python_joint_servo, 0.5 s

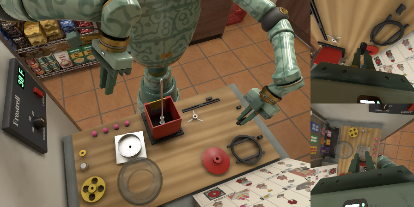R joints 129 46 -107 109 148 -136 -1, 438 -293 392, 14 -39 -91, -95 -32 -1, 18. L joints 69 35 -72 71 118 -80 -31, 563 151 127, 7 -52 -85, 99 14 0, 11. Torso joints 429. Base. Camera 788 -261 792, -53 15 -84, 34 94 -4
right.servo_j([2.247, 0.801, -1.859, 1.896, 2.576, -2.377, -0.021])
right.gripper.move(0.018)
left.servo_j([1.210, 0.603, -1.251, 1.238, 2.061, -1.390, -0.547])
left.gripper.move(0.011)
torso.move(0.429)
base.move(0.000, 0.000, 0.000)

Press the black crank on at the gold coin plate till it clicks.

right.servo_j([2.285, 0.787, -1.924, 1.891, 2.545, -2.304, -0.079])
left.servo_j([1.164, 0.581, -1.168, 1.221, 2.030, -1.447, -0.533])
left.gripper.move(0.000)
torso.move(0.444)
